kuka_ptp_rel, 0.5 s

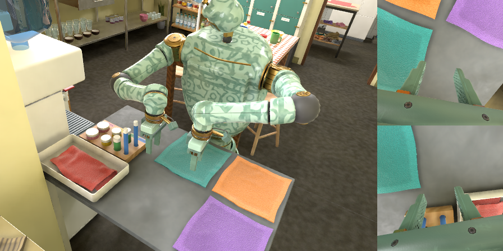R joints 80 19 -65 99 120 -137 26, 507 -65 140, 4 2 -100, 99 12 4, 50. L joints 117 29 -111 108 -110 87 -31, 486 109 140, 4 1 -100, 99 14 4, 49. Torso joints 230. Base. Camera 1160 386 816, -73 -35 -58, -50 86 11

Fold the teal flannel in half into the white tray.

R: PTP_REL {A1 -0.67, A2 3.13, A3 -8.44, A4 19.29, A5 1.55, A6 4.11, A7 22.26}
L: PTP_REL {A1 -1.30, A2 4.69, A3 -1.35, A4 17.28, A5 -5.09, A6 -2.30, A7 7.54}
